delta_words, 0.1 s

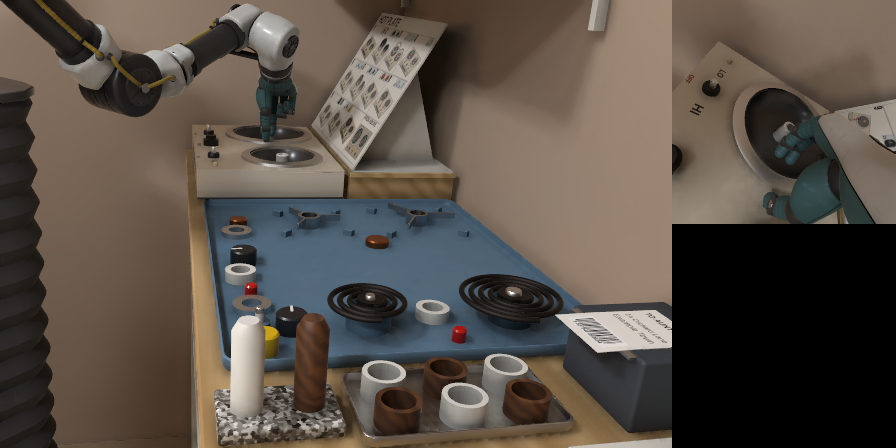R -123 283 1406, -1 100 2, -3 -2 100, 40, tips 15 20 125, 24 74 126, 6 75 126, -10 40 64, -22 39 58. Base. Camera 369, 2 32 95, 100 -6 0

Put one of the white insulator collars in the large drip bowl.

R right 7 up 21 near 16 tipnear 1 cw 5 open 12t500494500i500506500m500506500r500500501l500500501 B500500500
